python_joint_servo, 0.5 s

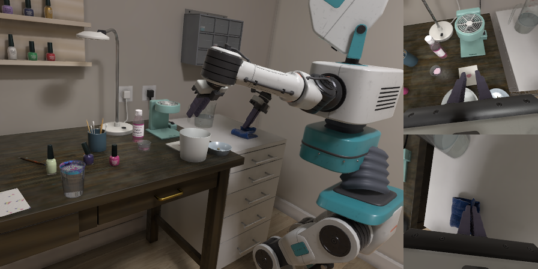R joints 56 28 -42 71 -108 85 26, 599 -143 13, 14 47 -87, 5 -88 -47, 4. L joints 128 72 -123 127 -109 67 -120, 496 316 154, 57 2 -82, 3 -100 0, 26. Torso joints 246. Camera -372 1031 438, 71 -63 -31, -64 -76 10
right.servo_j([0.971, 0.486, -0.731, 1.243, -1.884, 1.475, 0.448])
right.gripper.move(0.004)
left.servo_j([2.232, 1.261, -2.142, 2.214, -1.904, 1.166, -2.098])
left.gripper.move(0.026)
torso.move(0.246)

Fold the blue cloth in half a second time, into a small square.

right.servo_j([0.966, 0.489, -0.729, 1.243, -1.882, 1.470, 0.444])
right.gripper.move(0.024)
